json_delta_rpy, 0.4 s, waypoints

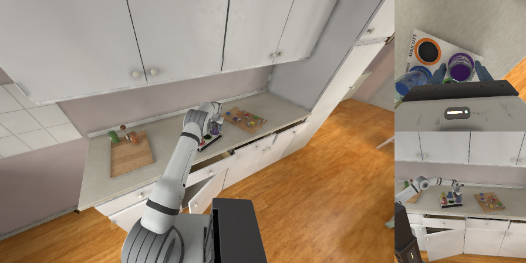R -169 -744 81, -7 -24 -97, -96 29 0, 70. Base. Head -87 41. Camera -72 66 742, 4 -75 -66, -100 -5 0

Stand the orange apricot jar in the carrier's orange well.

{"arm": {"position": {"x": 0.0, "y": 0.0, "z": 60.0}, "rotation": {"roll": 0.1, "pitch": -0.1, "yaw": 0.0}}, "base": {"forward": -1.4, "left": 0.0, "turn_left": 0.0}}
